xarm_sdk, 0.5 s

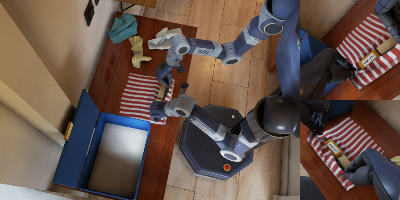R 418 -25 70, -38 13 -92, 87 40 -30, 0, tips 14 42 125, 22 52 126, 2 49 125, -12 47 121, -27 49 110. L 423 134 77, -11 2 -99, -99 11 12, 0, tips 16 -47 124, 23 -55 127, 3 -44 124, -12 -44 119, -28 -49 109. Base. Camera 402 538 1233, 7 -37 -93, -97 -23 2
right.set_servo_cartesian([417.9, -24.9, 69.6, -161.9, -15.1, 109.8])
right.set_gripper_position(0)
right.move_thumb(14.1, 41.9, 124.9)
right.move_index(22.2, 51.8, 126.1)
right.move_middle(2.3, 48.5, 125.2)
right.move_ring(-12.3, 46.9, 121.4)
right.move_little(-27.1, 48.9, 109.6)
left.set_servo_cartesian([422.6, 134.0, 76.6, 173.4, 0.2, -96.4])
left.set_gripper_position(0)
left.move_thumb(16.1, -47.2, 124.5)
left.move_index(23.2, -55.5, 127.1)
left.move_middle(3.0, -44.3, 124.1)
left.move_ring(-11.5, -44.1, 119.4)
left.move_little(-27.5, -48.9, 109.4)
base.move(0.0, 0.0, 0.0)

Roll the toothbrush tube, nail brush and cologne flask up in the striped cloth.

right.set_servo_cartesian([429.8, -24.9, 60.9, -157.4, -16.3, 109.8])
right.move_thumb(19.2, 74.6, 107.8)
right.move_index(19.0, 31.0, 116.2)
right.move_middle(4.7, 39.6, 120.2)
right.move_ring(-12.3, 47.0, 121.1)
right.move_little(-27.5, 49.4, 109.6)
left.set_servo_cartesian([439.2, 133.7, 64.3, 165.1, 0.1, -96.2])
left.move_thumb(19.5, -79.0, 108.1)
left.move_index(18.7, -32.0, 117.1)
left.move_middle(4.6, -38.4, 120.7)
left.move_ring(-11.6, -44.3, 119.5)
left.move_little(-27.0, -49.0, 109.3)
base.move(-0.1, 0.0, 0.0)
